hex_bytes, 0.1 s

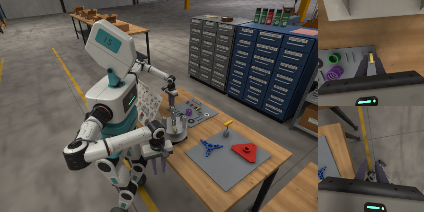R -35 761 577, 0 100 0, -96 0 -27, 30. L 70 961 1439, 0 100 0, -60 0 80, 23. Base. Camera 1789, -3 56 83, 100 5 0

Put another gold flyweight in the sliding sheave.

800800800800800800C418027FF838800800800D1D800800800
